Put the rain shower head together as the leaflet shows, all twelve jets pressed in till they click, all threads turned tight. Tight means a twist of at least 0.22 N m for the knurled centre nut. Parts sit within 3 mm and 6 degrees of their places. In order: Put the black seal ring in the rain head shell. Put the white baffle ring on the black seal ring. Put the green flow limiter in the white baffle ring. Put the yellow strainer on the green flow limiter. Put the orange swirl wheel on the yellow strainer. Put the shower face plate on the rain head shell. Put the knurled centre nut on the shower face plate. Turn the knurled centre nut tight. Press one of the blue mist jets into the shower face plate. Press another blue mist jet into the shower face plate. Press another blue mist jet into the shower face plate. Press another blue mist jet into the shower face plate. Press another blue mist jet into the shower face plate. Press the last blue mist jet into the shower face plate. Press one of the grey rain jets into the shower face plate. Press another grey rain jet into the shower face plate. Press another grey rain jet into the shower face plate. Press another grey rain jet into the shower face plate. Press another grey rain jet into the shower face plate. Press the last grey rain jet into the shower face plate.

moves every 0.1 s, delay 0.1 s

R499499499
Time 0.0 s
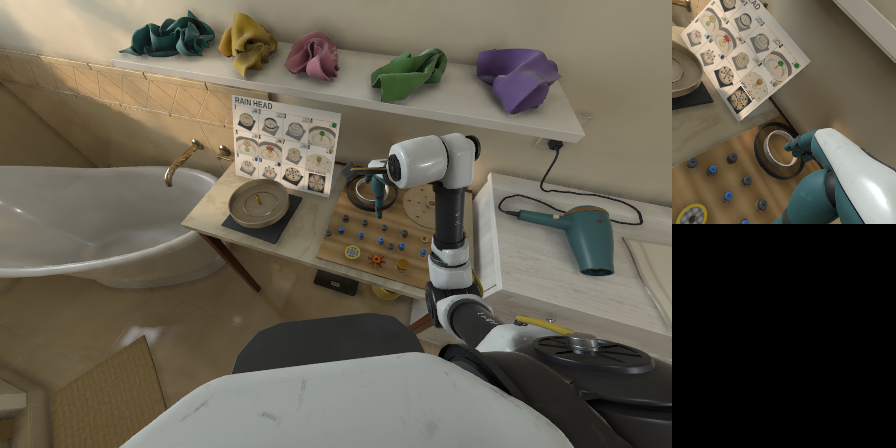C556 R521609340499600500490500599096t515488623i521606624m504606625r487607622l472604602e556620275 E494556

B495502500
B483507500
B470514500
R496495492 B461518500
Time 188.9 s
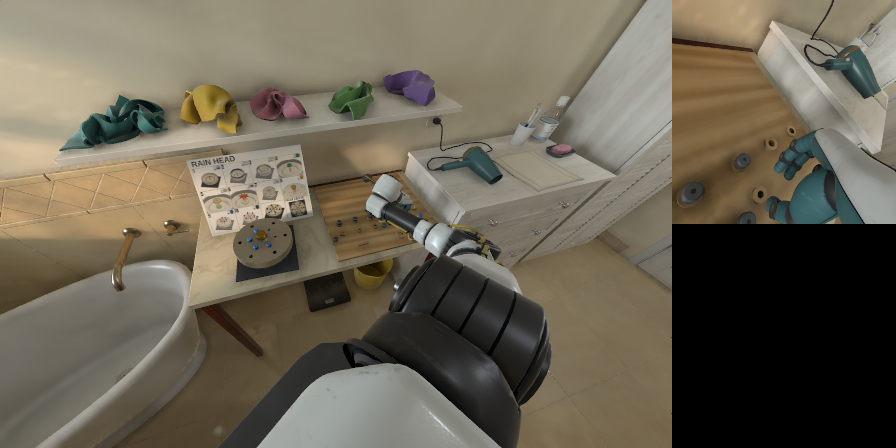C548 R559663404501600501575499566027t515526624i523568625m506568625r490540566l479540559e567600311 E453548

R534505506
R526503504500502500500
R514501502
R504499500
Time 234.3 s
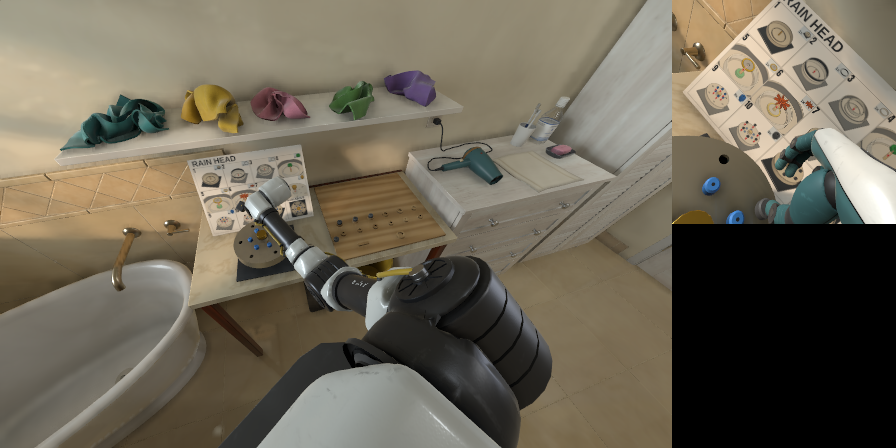C548 R434652394495600508447490584035t515522624i524572625m506571625r490541563l478539556e493617303 E453548

R500510499r500500502
R501508498l500500502
Rr500499501l500500502
R501501499r500499501
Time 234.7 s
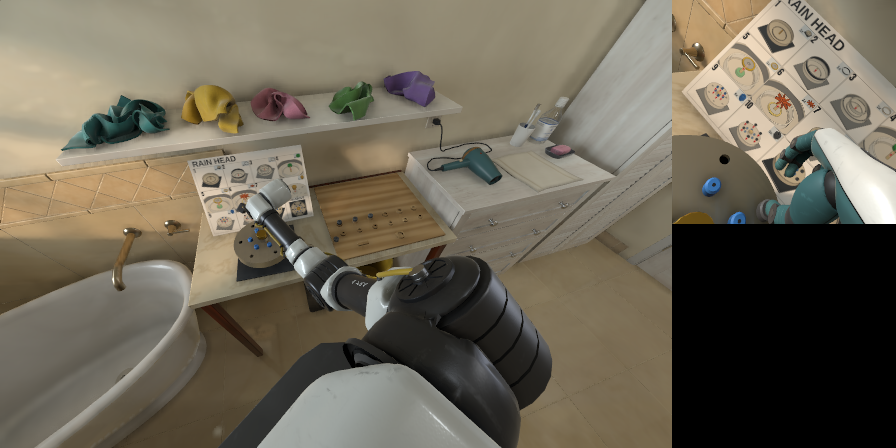C548 R433653395494599509447489584034t515522624i524572625m506571625r490541565l478539559e493617305 E453548

R502495500r500499501
R509491501
R520490502
R534495503500500500500
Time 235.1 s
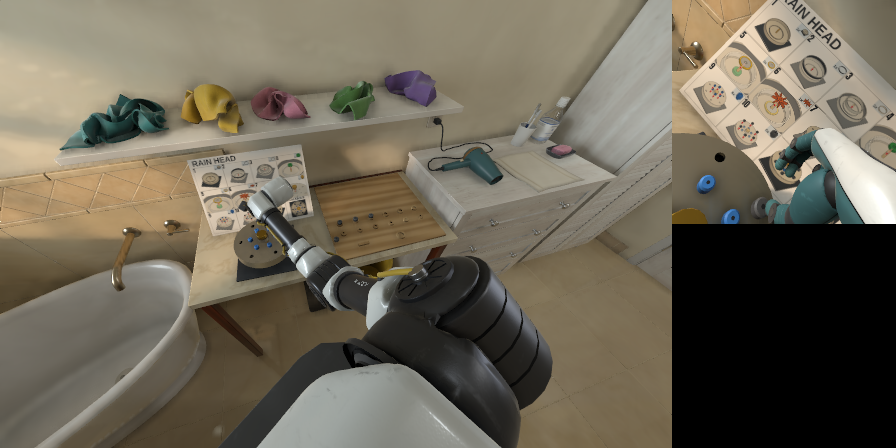C548 R438651394495599508447490584034t515522624i524572625m506571625r490540566l478539559e497618304 E453548

R545501506499500499500
R553506508
R555507509499500499500
R557507509498500499500
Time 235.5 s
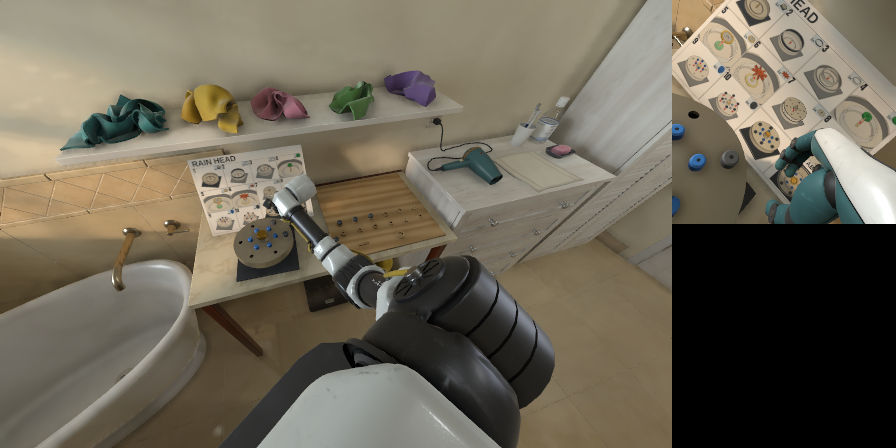C548 R458653398496600507447492585034t515522624i524572625m506571625r490540566l478539559e514621307 E453548

R557506509
R557506509498500499500
R557507509
R557506509499500499500
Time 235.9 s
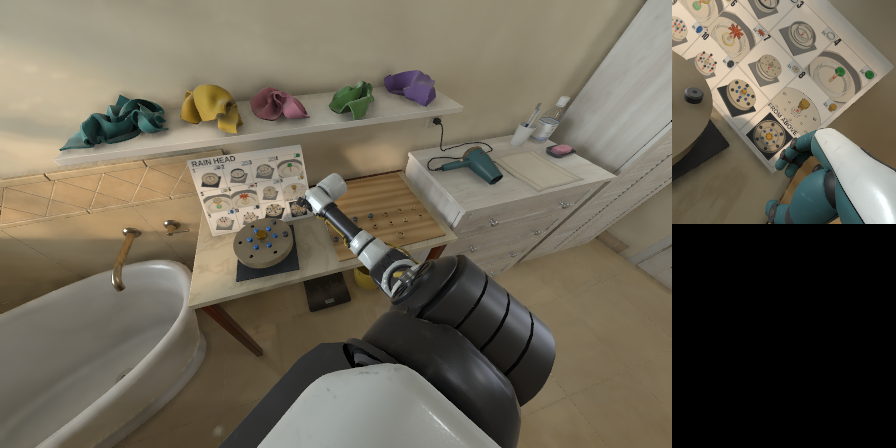C548 R481657402497600505447494585034t515522624i524572625m506571625r490540566l478539559e536617310 E453548

R557507509499500499500
R557507509498500499500
R557507509
R557506509499500499500
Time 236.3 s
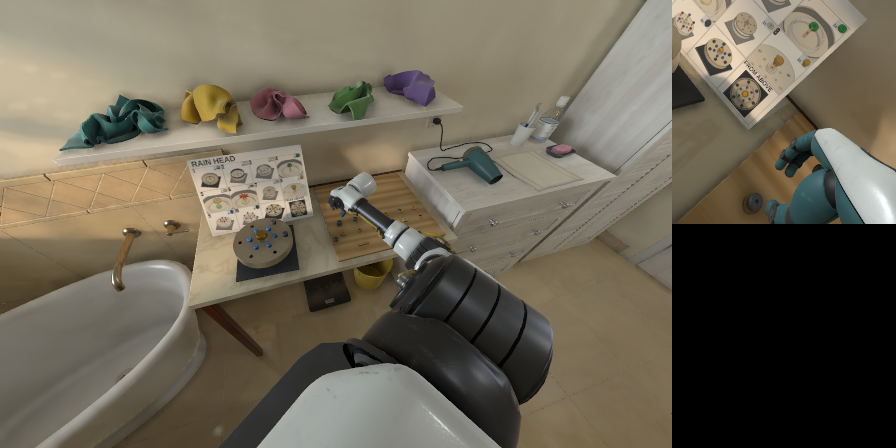C548 R505661406498600503447497585034t515522624i524572625m506571625r490540566l478539559e555608312 E453548

R556506509499500499500
R551506509499500499500
R544505507499500499500
R535504505499500499500
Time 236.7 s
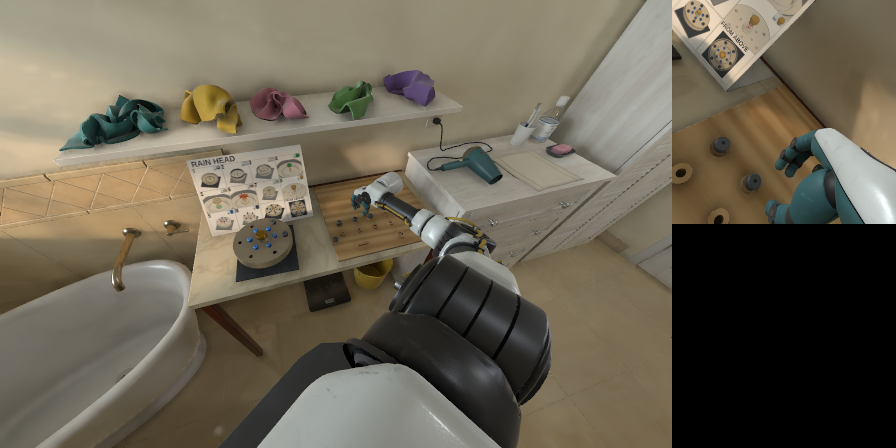C548 R526664410499600501447499585034t515522624i524572625m506571625r490540566l478539559e565598314 E453548

R527502503
R515500501
hold
hold
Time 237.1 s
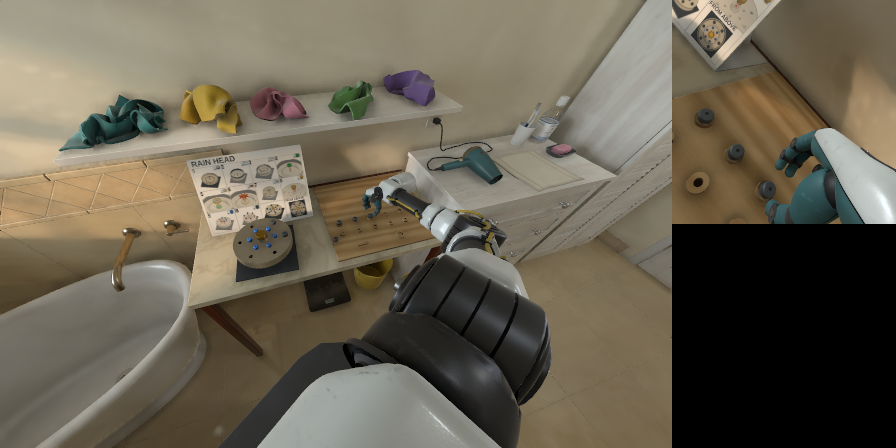C548 R534665411500600501447499585034t515522624i524572625m506571625r490540566l478539559e567595315 E453548

hold
R499499499
R499500499t500505500i500495500m500496500
R499507499
R499513499i500495500m500496500
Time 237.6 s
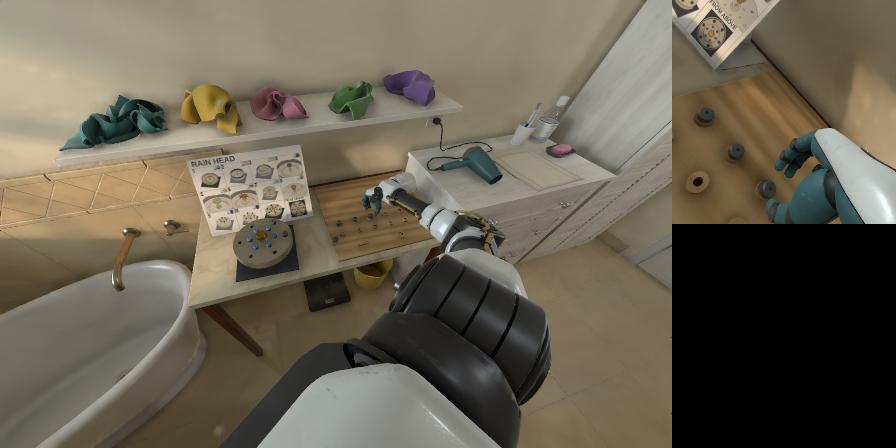C548 R533666411500600501447499585027t515526624i524568625m506568625r490540566l478539559e566596315 E453548

R499516499t500504500i500495500m500496500
R498512499t500504500i500495500m500496500
R499507498t500504500i500495500m500496500
R499501498t500504500i500495500m500496500
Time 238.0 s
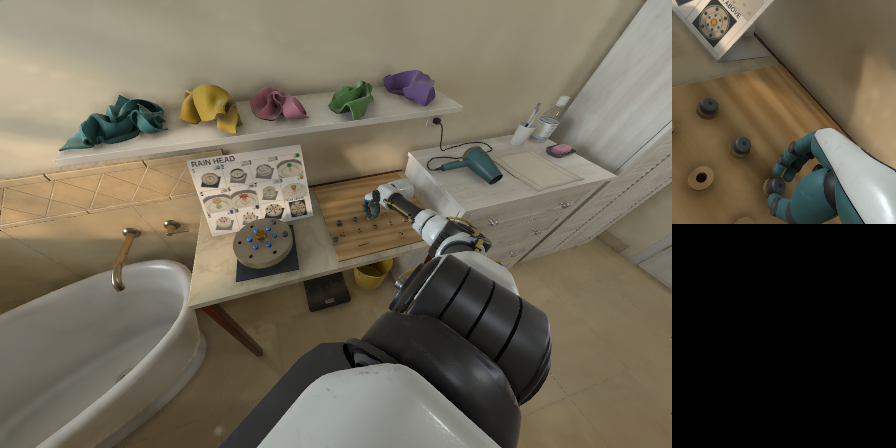C548 R533672411500600500447499585018t515530624i524562625m506564625r490540566l478539559e562600315 E453548

Rt500504500i500495500m500496500
Rt500501500i500499500m500501500
Rt501511497i499495498m500497498r500500499l501500499
Rt502521492i498491496m500492496r500500497l501500497
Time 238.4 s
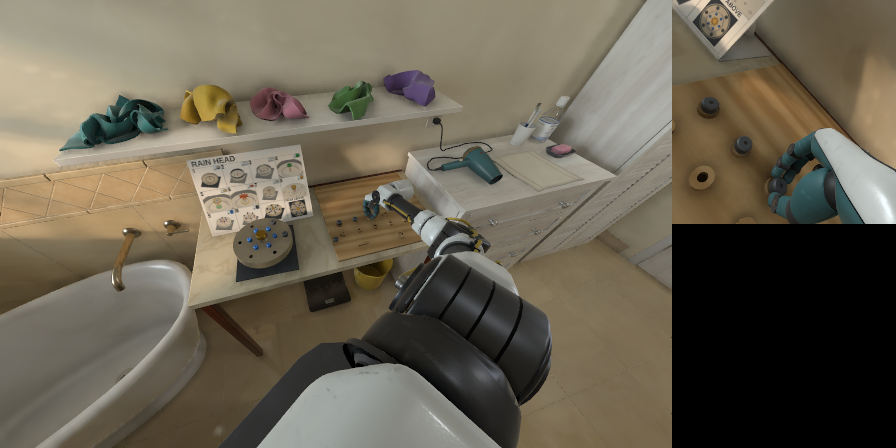C548 R533672411500600501447499585015t515532624i524560626m506563625r490540566l479539559e562600315 E453548

Rt503526489i498487495m500488495
Rt503524490r500500497l501500497
Ri497486495m499487495r500500497
R499494499l500500498
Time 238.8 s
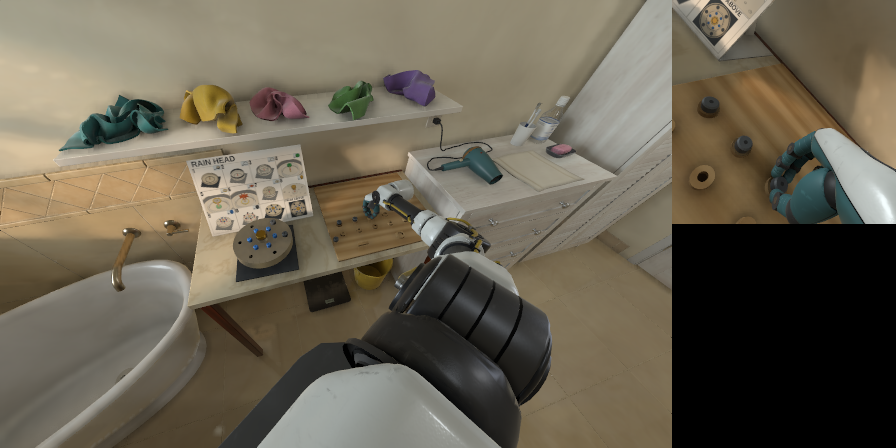C548 R533672411500600501447499585012t515534623i524559625m506562625r490540562l479539556e562600315 E453548

R499488499r500500497l500500498
R496484496500499500500
R491483493500496500500r500501497l500501498
R482484486500493500500
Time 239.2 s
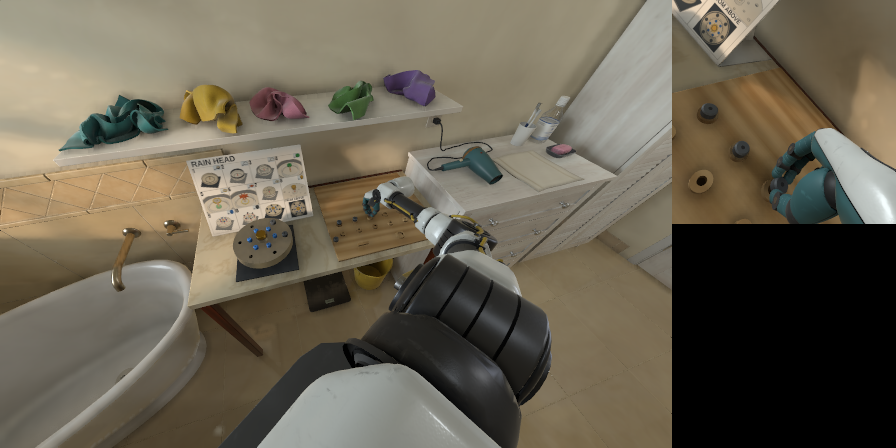C548 R532667410500600501445499583012t515534624i524559625m506562625r491540559l479540553e565597315 E453548

R471485481500490500500
R462486475499486500500r499501499l500501499
R456487472499484500500
R454488470500483500500
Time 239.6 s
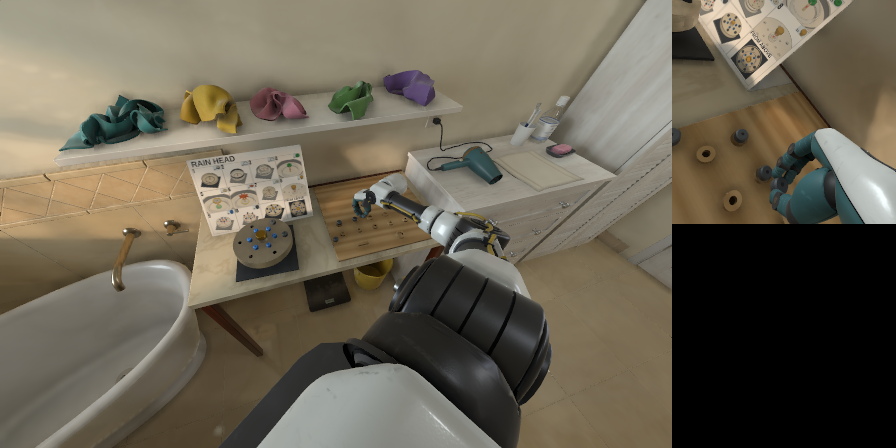C548 R518662401500600500431500572012t515534624i524559625m506562625r490541557l478541552e569595313 E453548

R453489469500482500500r500501499l500501499
R452488469500482500500
R452488469500482500500
R452488469499482501500
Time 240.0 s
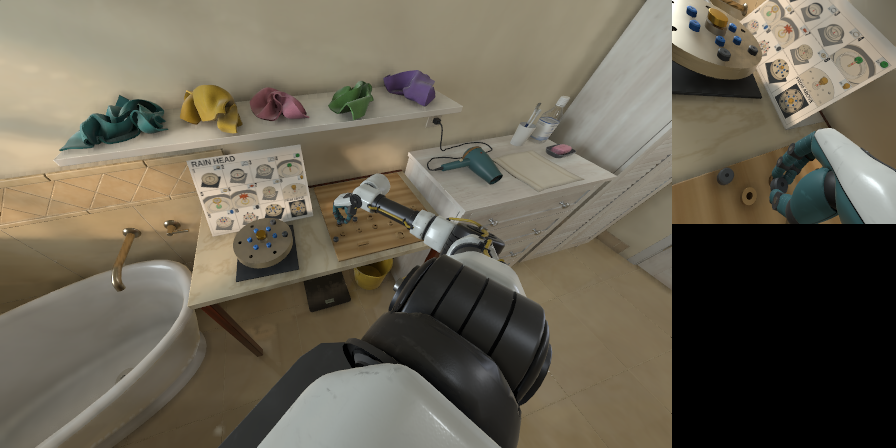C548 R498658389500600501415500553012t515534624i524559625m506562625r490542556l478542551e565601312 E453548

R453488470499482501500
R453489470500482500500
R452489469500482500500
R453489469500482500500
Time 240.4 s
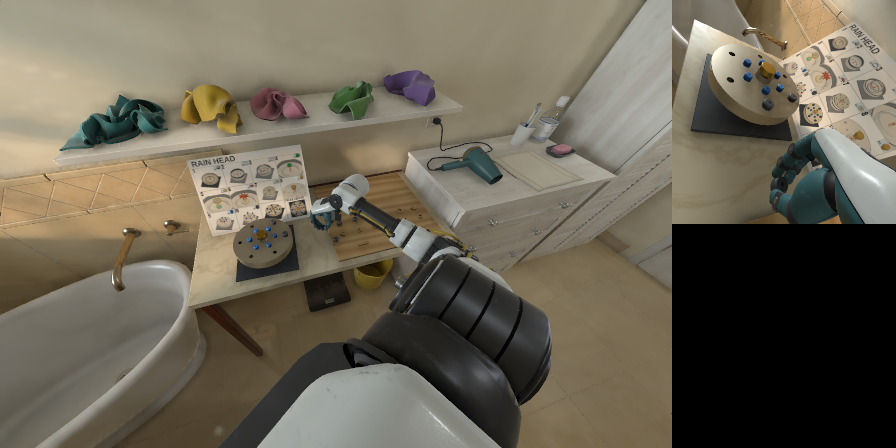C548 R479654377500600501404500529012t515534624i524559625m506562625r490542556l478542551e554611310 E453548

R453488469499482500500
R453490470499482500500
R452492470500483500500
R456497471500484500500
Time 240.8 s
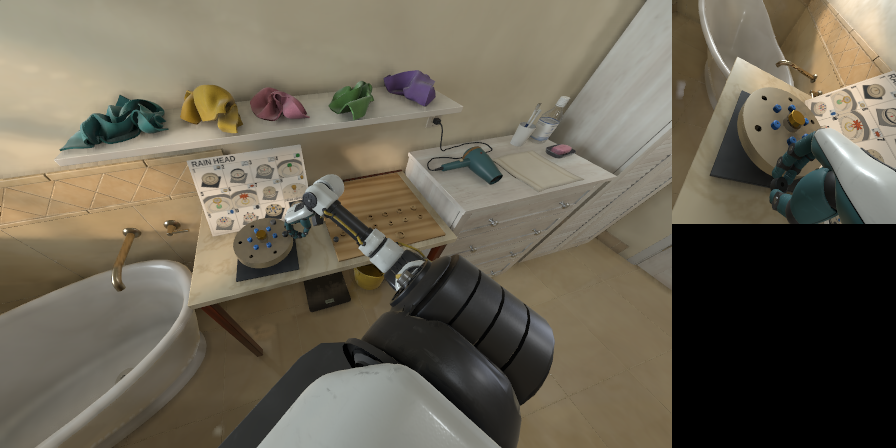C548 R460651365500600500400500504012t515534624i524559625m506562625r490542556l478542551e534620307 E453548

R461501474500485500500
R468503478500488500500
R474504483500490500500
R483504488500493500500
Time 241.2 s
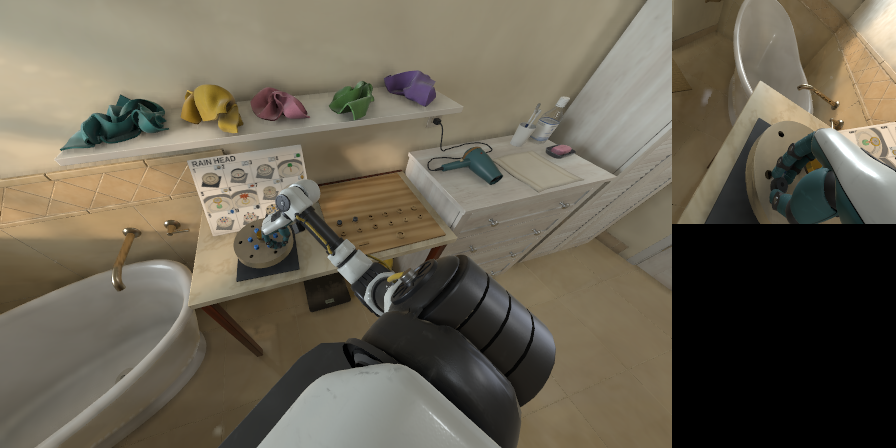C548 R447652356500600500401500486012t515534624i524559625m506561625r490542556l478542551e517624302 E453548

R492501494
hold
R500498499
hold
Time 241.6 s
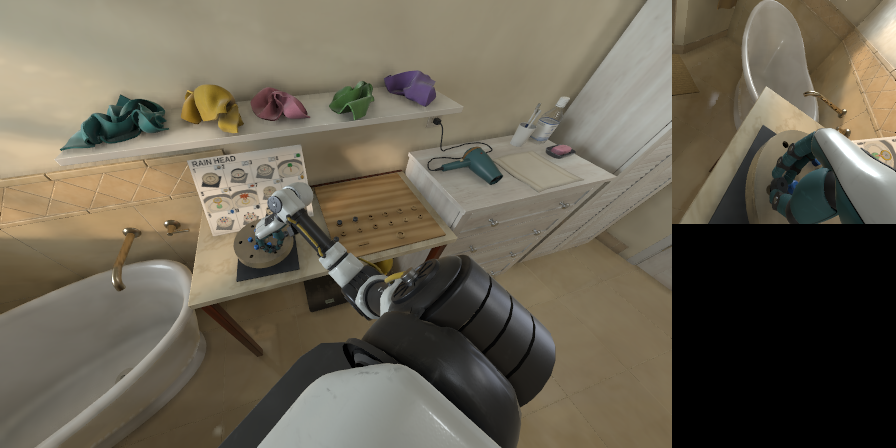C548 R444653355500600500401500483012t515534624i524559625m506561625r490542556l478542551e514624301 E453548

R500499498
R501501499
R502504499
R501505499
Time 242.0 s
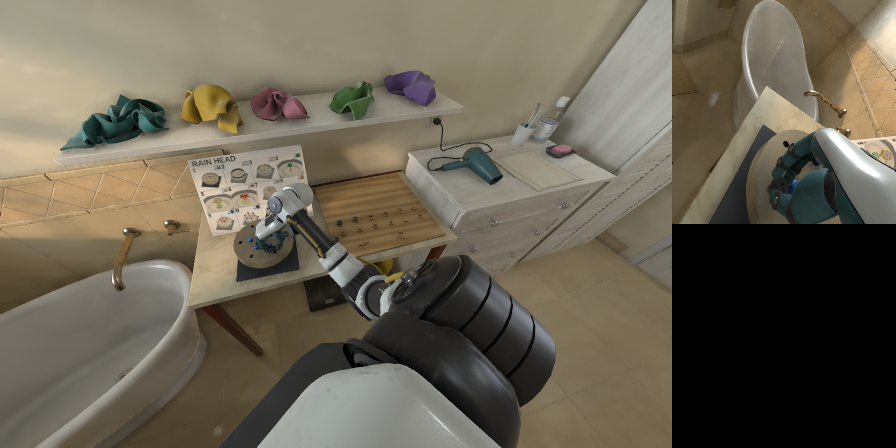C548 R445654355500600500401500483012t515534624i524559625m506561625r490542556l478542551e515624301 E453548

R500505499
R500504499t502523491m500487494r500501500
R500505499
hold
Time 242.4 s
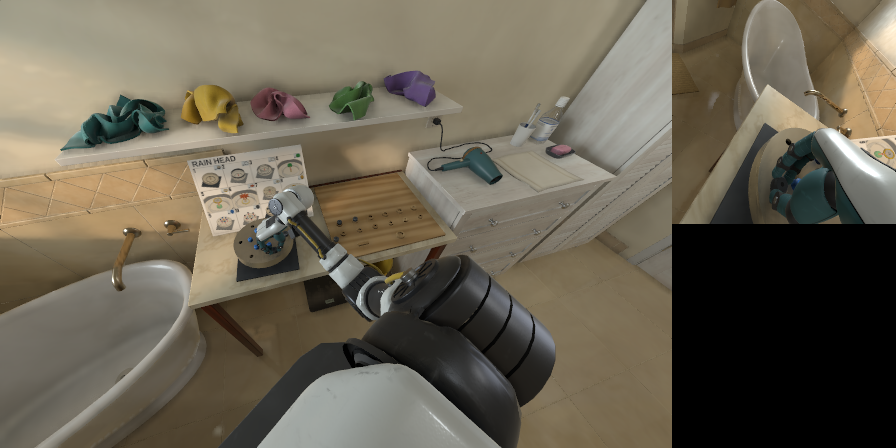C548 R444655355499600500401499483012t515534624i524559625m506561625r490543556l478542551e515625301 E453548

R501504499
hold
hold
R500507499
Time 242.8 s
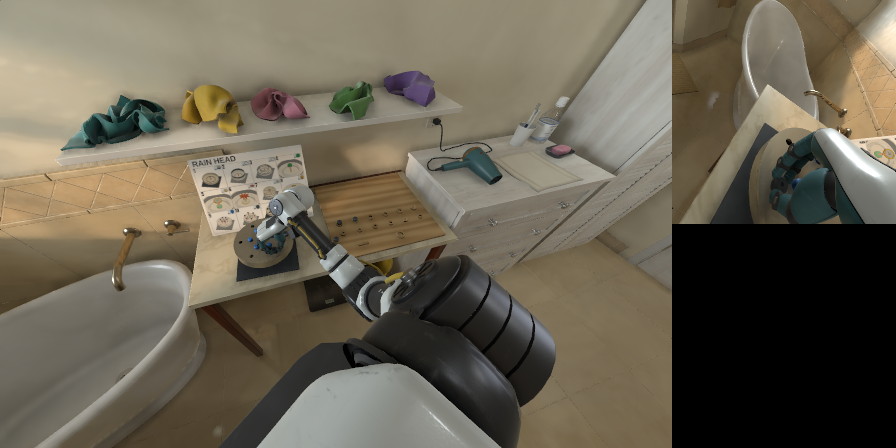C548 R444655355499600500401499483012t515534624i524559625m506561624r490543556l478542551e515625301 E453548

R500510499
R500512499
R501513499
R501511499t503525490m500489495
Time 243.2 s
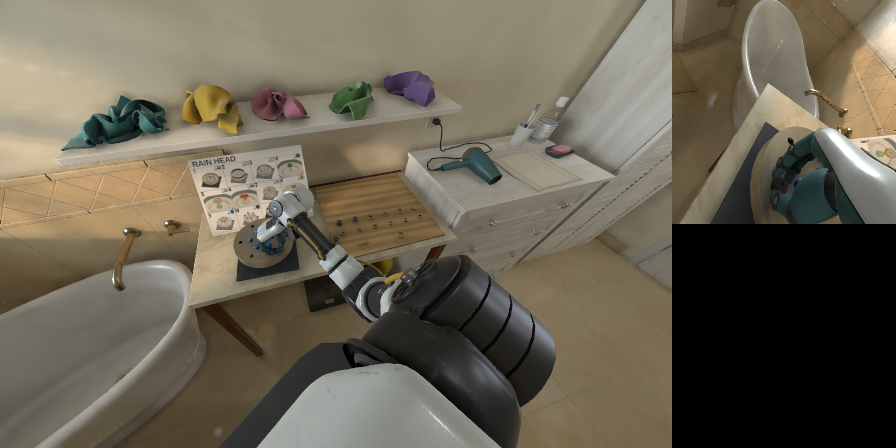C548 R444657356499600501401499483012t515533624i524559625m506561624r490543556l478542551e514625301 E453548

hold
hold
R501508499t501513496i499494498m499494498
R501505499t499500500i499500500m499500500
R500501499t500498500i500502500m500502500
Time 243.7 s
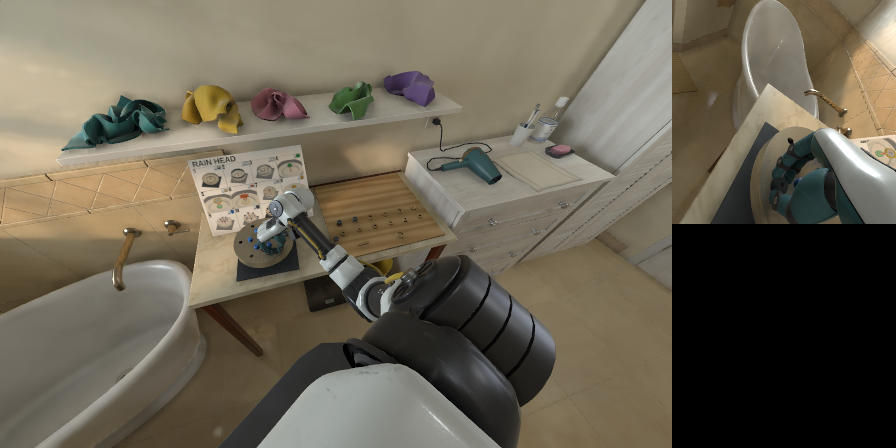C548 R444657355499600500401499483013t515533624i524559625m506562625r490543556l478542551e515625301 E453548

R500497499t500496500i500504500m501504500
R499490499500500500500t500490500i500511500m501510500r500499502l500499501
R496484499500500502500i500512499m500511500r500498504l501498505
R489484497499500506500i500508500m500505501r500499503l500499503
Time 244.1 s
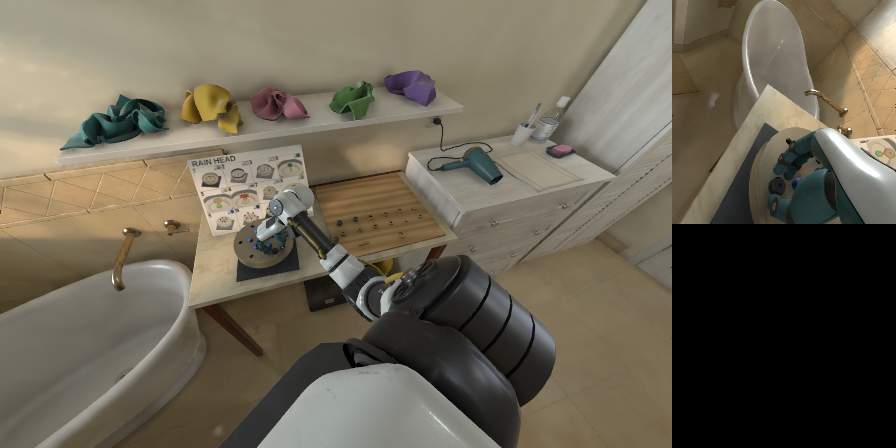C548 R444654355499600500401499483031t515524624i524570625m506571625r490542558l478541553e515624301 E453548

R483489496498500509500i500502500r500499506l501499505
R485496496499500507500l500499504
R492502497m500499500r500499505
R498507499500500501500t500500501r500500502l500500502
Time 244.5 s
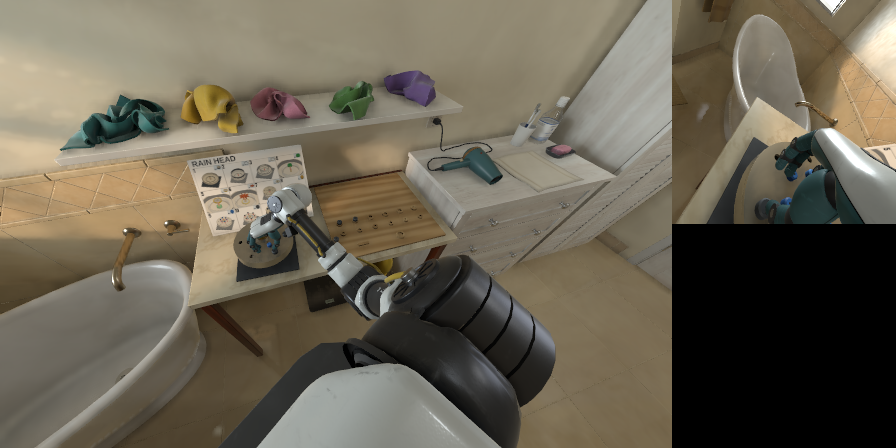C548 R438652354490599499402490483035t515522624i524572625m506572625r490540564l478539558e514624301 E453548

R500510499r500500502
R501508499l501500501
hold
R499501498
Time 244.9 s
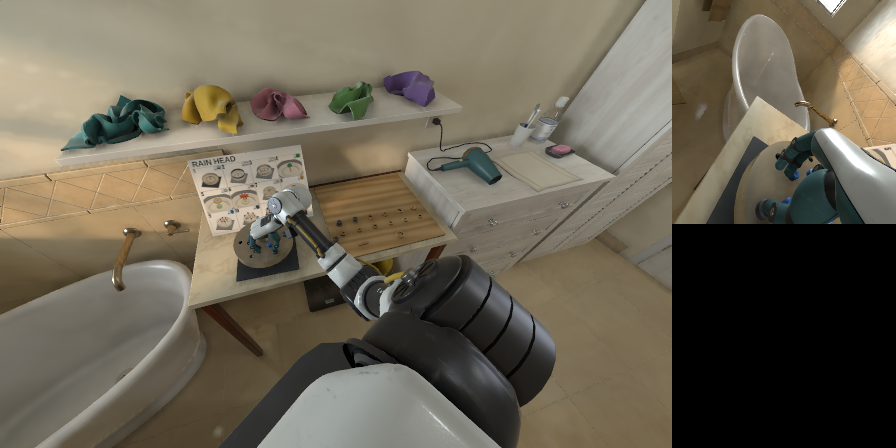C548 R438653355490599499402490483033t515524624i524572625m506572625r490540566l479539559e513624302 E453548

R500495499
R505490503500503501500
R514486508500506500500
R526489515500510499500
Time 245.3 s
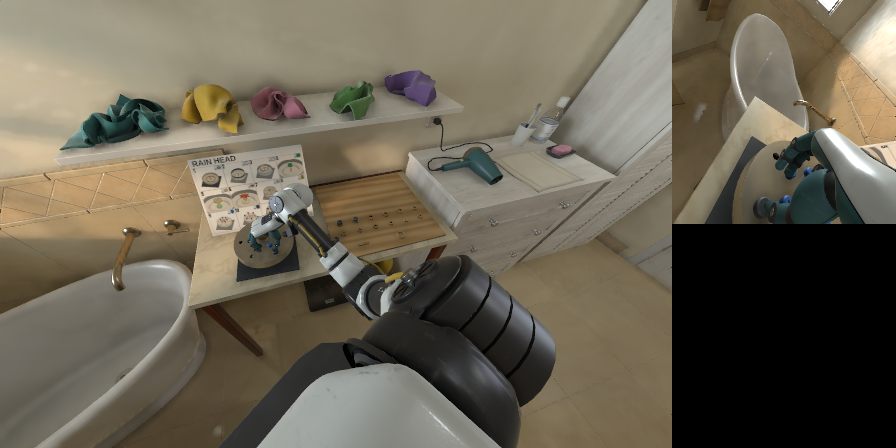C548 R441650356490599499401490487035t515522625i524572625m506572625r490540566l479539559e518624302 E453548

R535493521500513499500
R541495526500516499500
R544496529500517499500
R545500530500517498500
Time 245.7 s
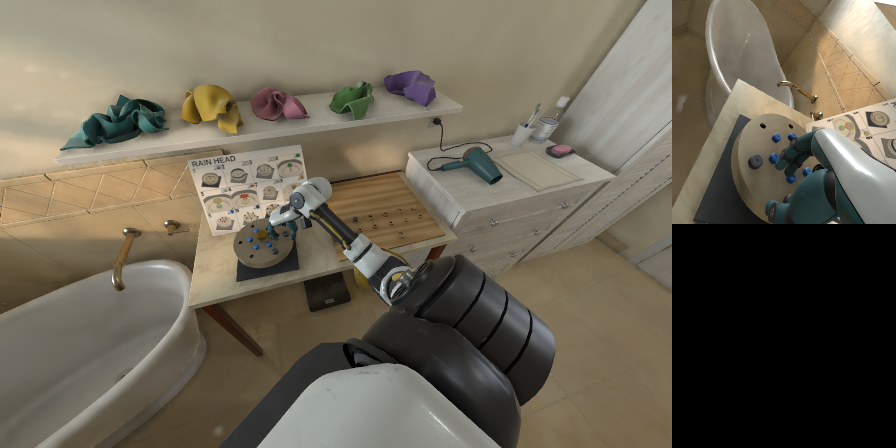C548 R457648366492600500401492508035t515522625i524572625m506572625r490540566l479539559e535620307 E453548

R545505529500517498500
R544509529500518498500
R544511529500518498500
R544512529500517498500
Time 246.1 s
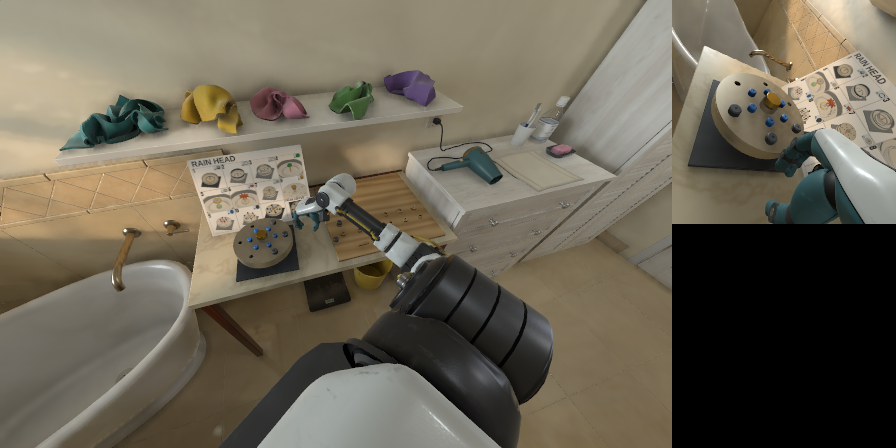C548 R476652379495600501406494533035t515522625i524572625m506572625r490540566l479539559e552612310 E453548

R545513529500517498500
R545513530500517498500
R544512529500517498500
R544512529499518498500
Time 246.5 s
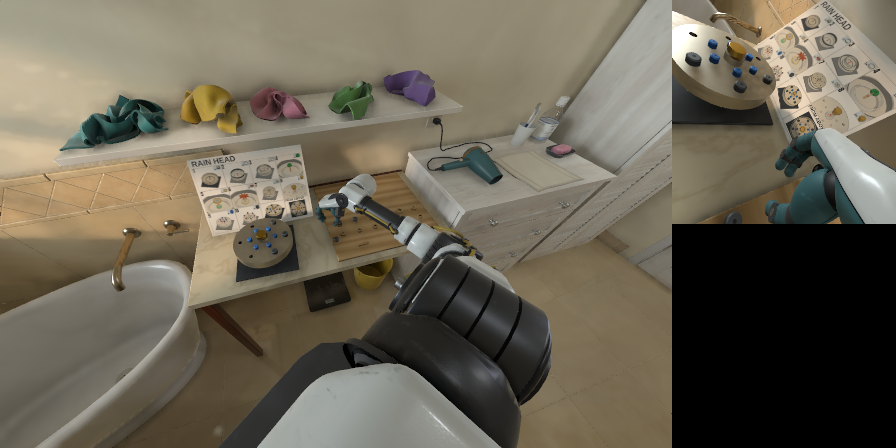C548 R494658391497600502416497554035t515522625i524572625m506572625r490540566l479539559e561604312 E453548

R543512529499517499500
R538511526500515499500
R534509522500513498500
R527507517500511498500
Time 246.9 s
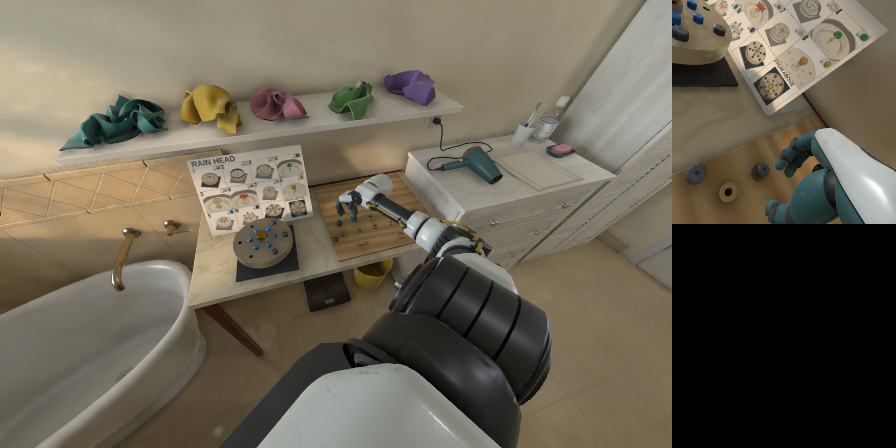C548 R511663402499600500430499572035t515522625i524572625m506572625r490540566l479539559e562602313 E453548

R521505513500509499500
R511502507
hold
hold
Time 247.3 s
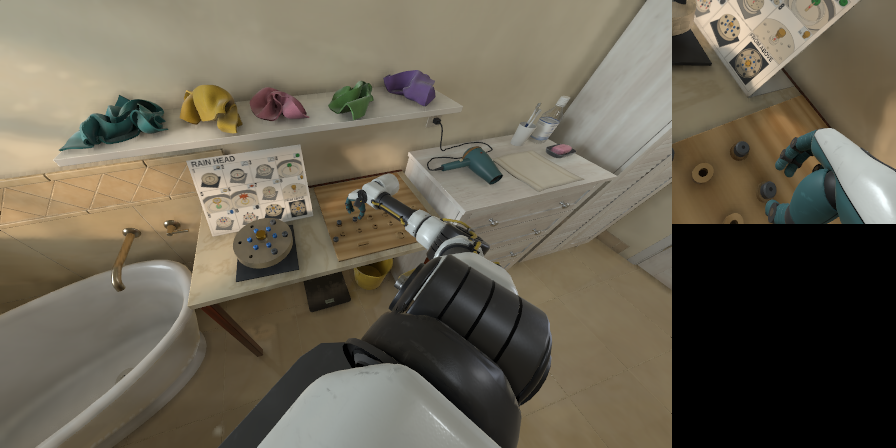C548 R517665406499600500436499577035t515522625i524572625m506572625r490540566l479539559e561601314 E453548

hold
R499506499t500506500i500496501m500495500
R500514499
R500517499t500506500i500495500m500495500
R499512500t500506500i500493500m500495500
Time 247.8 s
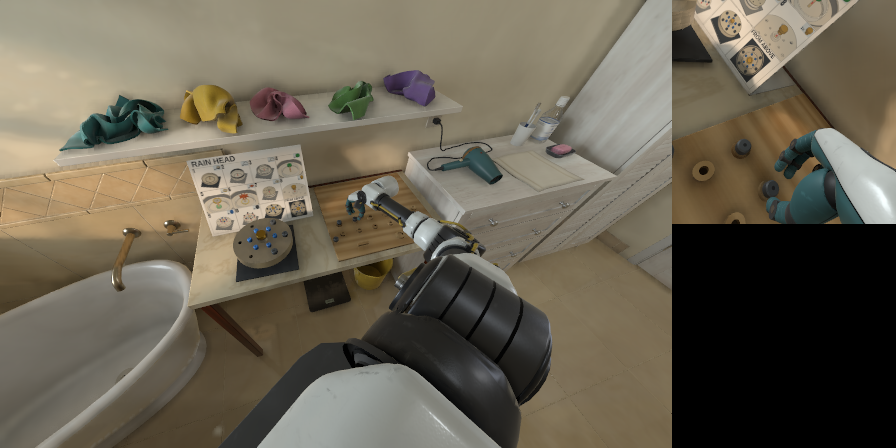C548 R517669406500600500436500577026t515527625i524568626m506567625r490540566l479539559e558604314 E453548

R499506499t500505500i500493500m500495500
Rt500505500i500494500m500494500
R500498499t500501500i500493500m500494500
Rt501507498i500496499m500497499r500500499
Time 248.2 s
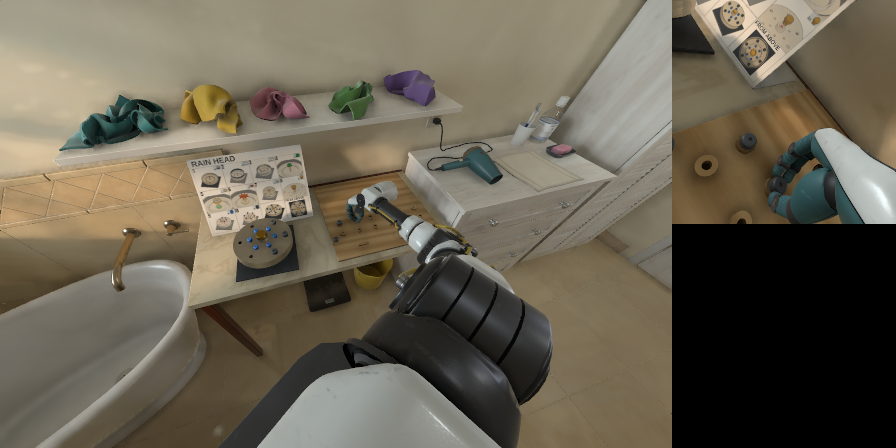C548 R517672406500600500436500577016t515531625i524562626m506562626r490540566l479539559e557605314 E453548

Rt502518494i499492497m499494497r500500497l500500498
Rt503528489i498489495m499490494
Rt503528489i497487495m499488494r500500497l501500497
Rt503527489i497485494m500487494r500500497
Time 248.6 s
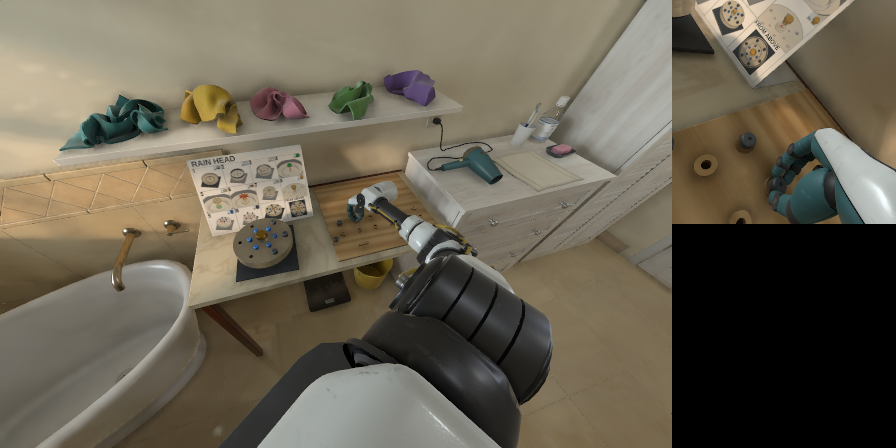C548 R517672407500600500436500577012t515534624i525560626m506561625r490540564l479540558e557605314 E453548

Rr500500497l501500498
R499495499r500500497l500500498
R499489499r500500497l500500498
R496484498500501500500
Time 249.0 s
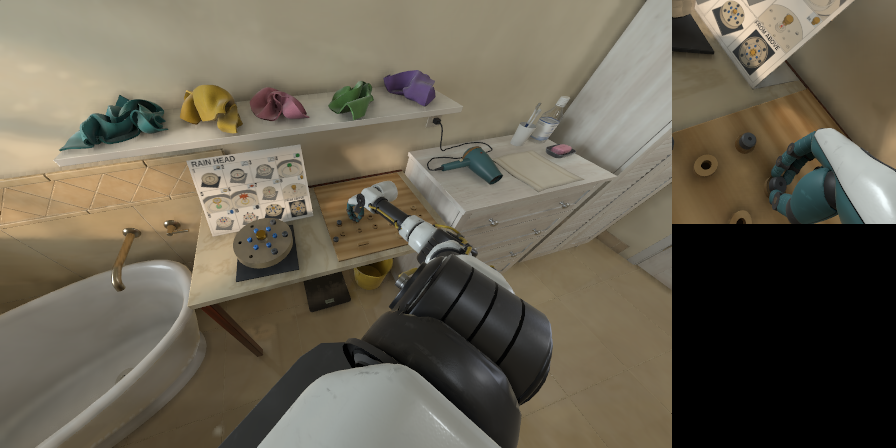C548 R517671407500600500436500577012t515533624i525560626m507561625r490540560l479540555e558605314 E453548

R490482496500502500500t504527489r500501497l500501498
R480483493500504500500
R468484491500506500500
R457485489500508500500r499501499l500501499
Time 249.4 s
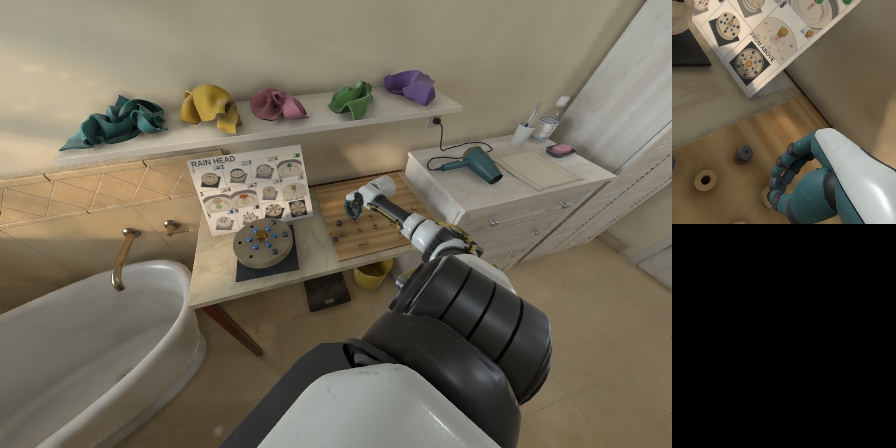C548 R511665405500600500439499579012t515533624i525560626m507561625r491541557l479541552e558606313 E453548

R451485488500509500500
R447485487500509500500
R446484487500510500500r500502499l500501499
R446484487500510499500
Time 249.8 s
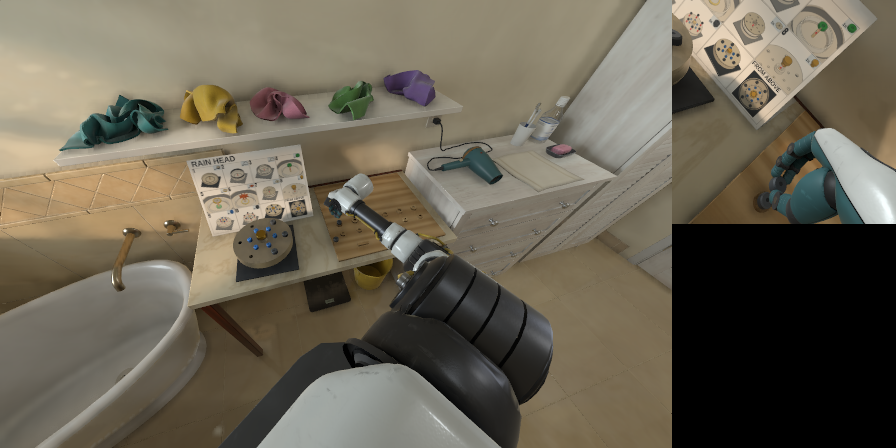C548 R491659401499600500450499586012t515533624i525560626m507561625r490542557l478542552e542616310 E453548

R447484487500510499500
R447485487500510500500
R448484487500510500500
R447484487500509500500
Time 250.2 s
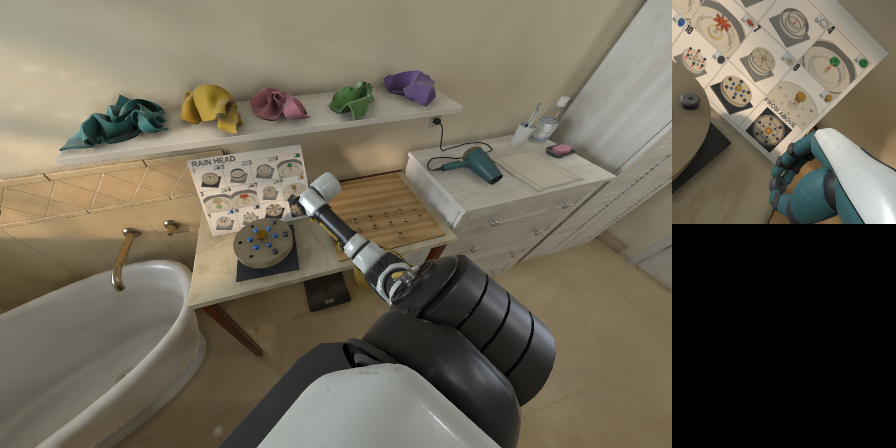C548 R470653396500600500463500593012t515533624i525560626m507561625r490543556l478542551e519621306 E453548

R447484487500509500500
R448485487500510499500
R447486487500510499500
R447492486500510500500
